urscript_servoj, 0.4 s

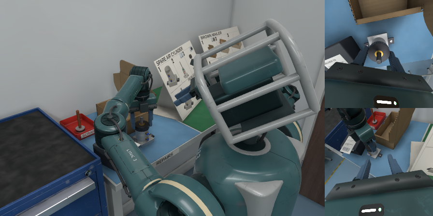R joints 79 79 -48 133 -87 65 21, 416 -213 1027, 63 47 -62, 60 -80 -1, 49. L joints 101 -9 -85 53 -83 99 -145, 499 -95 931, 0 0 -100, -47 -88 0, 58. Torso joints 253. Base. Camera -176 521 1493, 60 -65 -47, -73 -68 1
servoj([1.3792, 1.3844, -0.8347, 2.3224, -1.5118, 1.1294, 0.3724]) # right
rq_move(141) # right
servoj([1.7678, -0.1622, -1.4834, 0.9179, -1.4502, 1.7302, -2.5293]) # left
rq_move(121) # left
set_torso([0.253])
set_base([0.000, 0.000, 0.0000])

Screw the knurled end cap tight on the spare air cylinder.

servoj([1.3788, 1.3856, -0.8345, 2.3227, -1.5112, 1.1285, 0.3718]) # right
servoj([1.7648, -0.1678, -1.4756, 0.9112, -1.4583, 1.7353, -2.8518]) # left
rq_move(144) # left
